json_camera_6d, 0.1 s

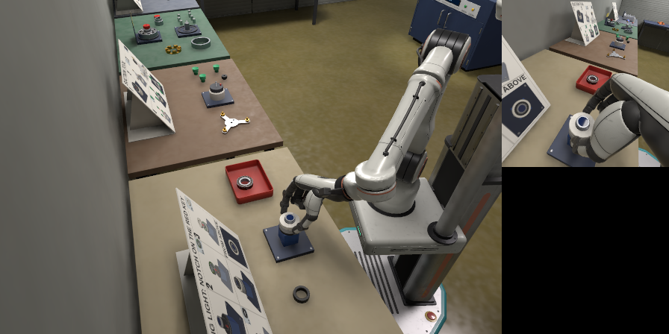R 114 148 1019, -39 78 49, -39 -62 68, 32, tips 22 30 176, 22 103 178, 9 64 90, -15 61 80, -31 60 72. Base. Camera 904, -2 -74 -67
{"arm": {"position": [0.114, 0.148, 1.019], "rotation": [-0.835, -0.077, -0.544, -0.389, -0.618, 0.684], "gripper": 0.032, "thumb": [0.022, 0.030, 0.176], "index": [0.022, 0.103, 0.178], "middle": [0.009, 0.064, 0.090], "ring": [-0.015, 0.061, 0.080], "little": [-0.031, 0.060, 0.072]}, "base": [0.000, 0.000, 0.000]}

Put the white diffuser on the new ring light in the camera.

{"arm": {"position": [0.114, 0.148, 1.020], "rotation": [-0.836, -0.075, -0.544, -0.389, -0.617, 0.684], "gripper": 0.017, "thumb": [0.022, 0.032, 0.176], "index": [0.022, 0.101, 0.178], "middle": [0.009, 0.063, 0.090], "ring": [-0.015, 0.062, 0.079], "little": [-0.031, 0.059, 0.072]}, "base": [0.000, 0.000, 0.000]}
